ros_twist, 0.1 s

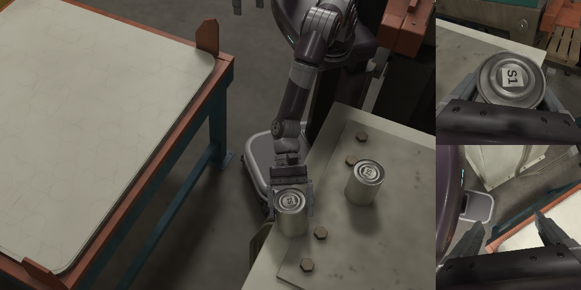R 278 -13 1217, 6 40 -92, 90 38 23, 94. L 416 705 1132, 23 85 -47, 92 -35 -19, 87. Camera 762 1215 2244, -17 -57 -81, -95 30 -1

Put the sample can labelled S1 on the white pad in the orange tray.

right_twist: {linear: {x: 0.004, y: 0.004, z: -0.001}, angular: {x: 0.00, y: 0.00, z: 0.00}}
right_gripper: {position: 0.094}
left_twist: {linear: {x: -0.001, y: 0.000, z: 0.053}, angular: {x: -0.07, y: -0.11, z: 0.00}}
left_gripper: {position: 0.077}
